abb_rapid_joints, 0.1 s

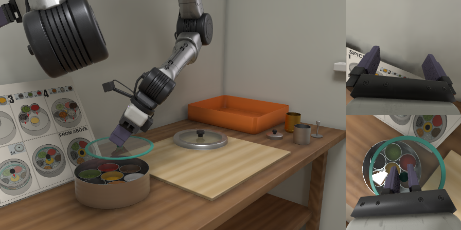R joints 8 31 -109 104 -41 -62 -96, 74 -53 131, 47 38 -80, 63 -78 0, 20. L joints -32 4 -44 137 -73 -55 -122, 281 80 441, 95 15 -27, 18 -97 12, 94. Torso joints 738. Base. Camera -601 572 429, 60 -76 -25, -79 -62 0
T_ROB_R: MoveAbsJ [8.1,31.5,-108.5,103.8,-41.2,-61.9,-96.4], vmax, fine, tool0;
T_ROB_R: g_MoveTo 20.4;
T_ROB_L: MoveAbsJ [-32.3,3.9,-44.2,137.5,-73.0,-54.6,-121.7], vmax, fine, tool0;
T_ROB_L: g_MoveTo 94.0;
Set_torso [737.7];
Set_base [0.0,0.0,0.0];

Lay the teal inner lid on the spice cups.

T_ROB_R: MoveAbsJ [7.1,26.5,-108.8,101.4,-39.3,-63.1,-99.8], vmax, fine, tool0;
T_ROB_R: g_MoveTo 10.8;
T_ROB_L: MoveAbsJ [-32.3,3.9,-44.2,137.5,-72.9,-54.6,-121.7], vmax, fine, tool0;
